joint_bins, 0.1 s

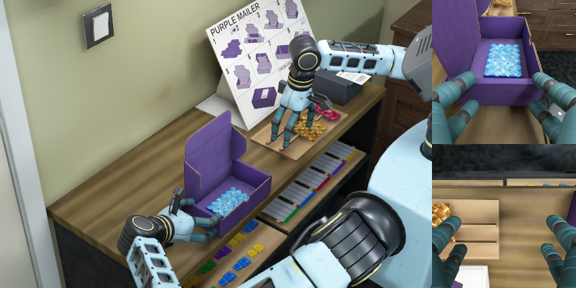R joints 78 47 -73 99 81 -96 -46, 502 -204 907, 6 1 -100, -10 99 1, 93, tips 18 -55 132, 19 54 133, -19 52 132, -19 -53 132. L joints 33 54 -44 91 123 -60 10, 487 140 851, 9 -90 -43, -100 -10 0, 60, tips 18 38 131, 19 -38 131, -19 -38 131, -19 38 131. Torso joints 632. Base. Camera -275 907 1879, 54 -58 -61, -73 -69 1

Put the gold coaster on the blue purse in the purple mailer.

125 137 131 120 128 135 108 225 128 129 128 128 127 128 128 128 128 128 128 128 128 128 128 128 128 128 128 150 128 128 128 128 128 128 128 128 128 128 128 128 128 128 128 128
